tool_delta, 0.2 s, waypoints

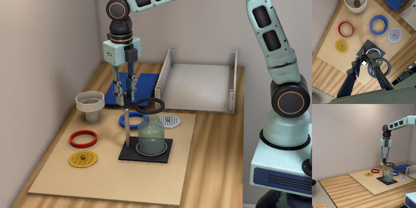R -115 710 1345, -1 100 0, 74 1 67, 27. Camera 913, -1 48 88, 100 3 0

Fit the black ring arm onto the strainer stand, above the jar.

R500500505500500500491
